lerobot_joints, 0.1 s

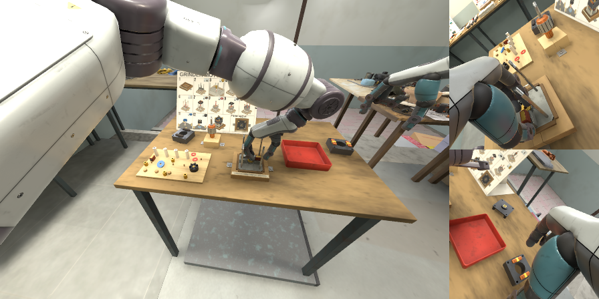R joints -15 104 65 100 105 -64 -6, 725 -450 220, 0 1 -100, 87 49 0, 63, tips 21 1 153, 21 114 155, 9 55 93. L joints 149 0 -116 86 107 -107 165, 697 -90 64, -3 5 -100, -2 -100 -5, 30, tips 21 -33 153, 34 -83 155, 9 -83 154. Torso joints 277. Base. Head 4 38. Camera 265 6 419, 79 6 -61, 7 -100 0
{"right_j1.pos": -14.8, "right_j2.pos": 104.1, "right_j3.pos": 65.5, "right_j4.pos": 100.5, "right_j5.pos": 105.1, "right_j6.pos": -64.4, "right_j7.pos": -5.7, "right_grip.pos": 53, "right_thumb_x.pos": 21.1, "right_thumb_y.pos": 0.9, "right_thumb_z.pos": 153.2, "right_index_x.pos": 21.0, "right_index_y.pos": 114.4, "right_index_z.pos": 154.6, "right_middle_x.pos": 8.5, "right_middle_y.pos": 54.7, "right_middle_z.pos": 92.7, "left_j1.pos": 148.6, "left_j2.pos": 0.1, "left_j3.pos": -115.5, "left_j4.pos": 86.4, "left_j5.pos": 107.1, "left_j6.pos": -106.8, "left_j7.pos": 164.9, "left_grip.pos": 25, "left_thumb_x.pos": 21.5, "left_thumb_y.pos": -32.8, "left_thumb_z.pos": 153.4, "left_index_x.pos": 33.6, "left_index_y.pos": -83.1, "left_index_z.pos": 154.6, "left_middle_x.pos": 9.3, "left_middle_y.pos": -82.8, "left_middle_z.pos": 154.3, "t1.pos": 277.3, "forward.pos": 0.0, "left.pos": 0.0, "turn_left.pos": 0.0, "pan.pos": 4.3, "tilt.pos": 37.9}

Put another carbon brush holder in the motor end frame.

{"right_j1.pos": -14.6, "right_j2.pos": 104.1, "right_j3.pos": 65.5, "right_j4.pos": 100.5, "right_j5.pos": 105.2, "right_j6.pos": -64.6, "right_j7.pos": -5.7, "right_grip.pos": 53, "right_thumb_x.pos": 21.1, "right_thumb_y.pos": 1.2, "right_thumb_z.pos": 153.2, "right_index_x.pos": 21.1, "right_index_y.pos": 114.2, "right_index_z.pos": 154.6, "right_middle_x.pos": 8.6, "right_middle_y.pos": 54.3, "right_middle_z.pos": 92.2, "left_j1.pos": 149.7, "left_j2.pos": 0.0, "left_j3.pos": -115.7, "left_j4.pos": 86.4, "left_j5.pos": 108.0, "left_j6.pos": -106.8, "left_j7.pos": 164.6, "left_grip.pos": 25, "left_thumb_x.pos": 21.7, "left_thumb_y.pos": -32.9, "left_thumb_z.pos": 153.4, "left_index_x.pos": 33.7, "left_index_y.pos": -83.3, "left_index_z.pos": 154.7, "left_middle_x.pos": 9.3, "left_middle_y.pos": -82.7, "left_middle_z.pos": 154.3, "t1.pos": 276.1, "forward.pos": 0.0, "left.pos": 0.0, "turn_left.pos": 0.0, "pan.pos": 4.2, "tilt.pos": 37.9}
